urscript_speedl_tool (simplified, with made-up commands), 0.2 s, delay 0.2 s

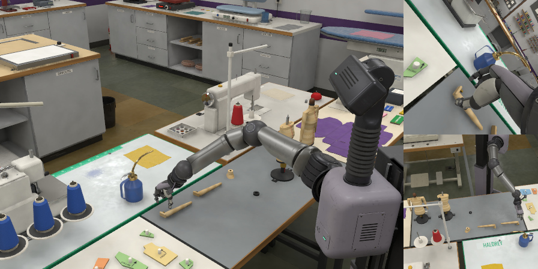R -148 956 1378, -1 100 -2, -80 0 60, 33, tips 13 8 104, 13 71 106, 5 37 63, -8 34 56. Base. Camera 1795, 0 43 90, 100 0 0

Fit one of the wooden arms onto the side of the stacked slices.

speedl(in_tool([-0.004, 0.005, 0.025, 0.00, 0.01, 0.02]), a=5)
rq_move(149)
set_thumb([0.000, 0.000, 0.000])
set_index([0.000, 0.000, 0.000])
set_middle([0.000, 0.000, 0.000])
set_ring([0.000, 0.000, 0.000])
set_base([0.000, 0.000, 0.00])
